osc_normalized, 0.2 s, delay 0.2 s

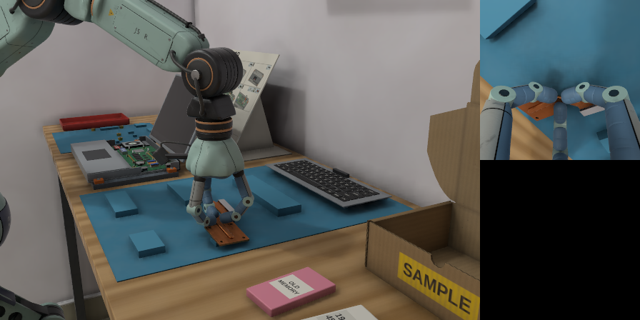R 378 -496 19, -1 1 -100, 88 47 0, 8, tips 0 -13 132, 10 5 132, -11 7 133. Base. Camera 99 -1183 345, 41 87 -28, 90 -43 -2

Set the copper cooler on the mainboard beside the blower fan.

[0.002, -0.004, 0.007, 0.000, 0.000, 0.000, 1.00, 0.000, 0.000, 0.000, 0.001, 0.001, 0.006, 0.000, 0.000, 0.000, 0.000, 0.000, 0.000]
